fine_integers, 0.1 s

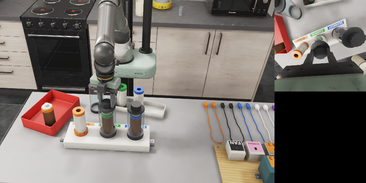R 650 7 212, 0 0 -100, 27 96 0, 41. Base. Camera 1514 161 911, -81 -3 -59, -5 100 2
64957,686,21180,4306,31099,17,4118,0,0,0

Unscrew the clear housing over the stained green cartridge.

65115,713,21360,-3080,31247,25,3129,2,4,1
